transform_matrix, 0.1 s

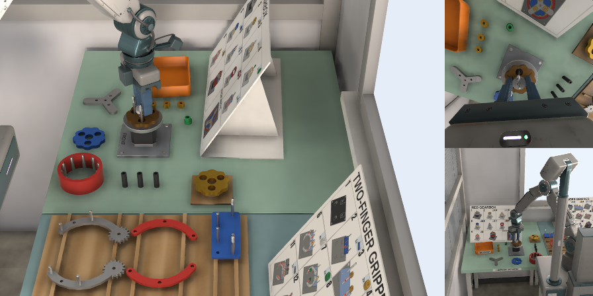R 434 331 98, 1 0 -100, 50 -86 0, 28. Base. Camera 631 -1023 1104, -1 77 -64, 100 1 0
matrix: 0.863 0.504 0.010 0.434 0.504 -0.864 0.004 0.331 0.011 0.002 -1.000 0.098; gripper: 0.028
base: 0.000 0.000 0.000

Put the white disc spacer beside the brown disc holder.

matrix: 0.864 0.504 0.010 0.434 0.504 -0.864 0.004 0.331 0.011 0.001 -1.000 0.122; gripper: 0.022
